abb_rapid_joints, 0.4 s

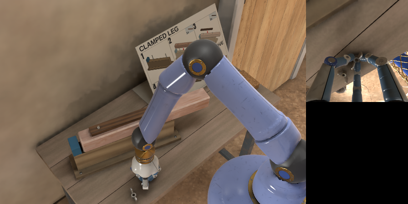R joints -8 50 21 116 -45 23 -131, 421 174 14, 0 0 -100, -97 -26 0, 13, tips 0 -16 146, 12 7 145, -11 7 145. Torso joints 584. Base. Camera -43 581 1153, 47 -45 -76, -70 -71 -1
MoveAbsJ [-7.6,50.0,21.2,115.8,-45.0,22.7,-130.7], vmax, fine, tool0;
g_MoveTo 13.1;
Set_thumb [0.0,-15.8,145.9];
Set_index [12.2,7.4,144.9];
Set_middle [-11.5,7.3,145.2];
Set_torso [583.7];
Set_base [0.0,0.0,0.0];

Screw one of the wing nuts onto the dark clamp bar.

MoveAbsJ [-7.3,49.5,21.4,116.1,-44.9,22.8,-130.8], vmax, fine, tool0;
g_MoveTo 0.0;
Set_thumb [0.0,-10.8,144.0];
Set_index [7.7,4.1,142.7];
Set_middle [-6.4,3.8,142.8];
